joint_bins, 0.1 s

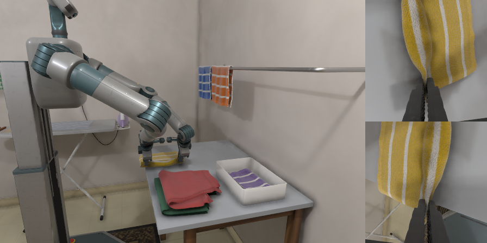R joints 64 24 -117 106 45 -29 102, 420 54 841, 0 58 -82, 0 -82 -58, 6. L joints 65 -9 -111 44 67 -92 -116, 623 55 840, -1 57 -82, 0 82 57, 6. Torso joints 892. Base. Camera 344 -1178 1392, 23 94 -24, 97 -24 0

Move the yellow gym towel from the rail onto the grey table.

129 131 125 127 129 134 126 11 125 120 127 113 127 129 122 9 128 128 128 128
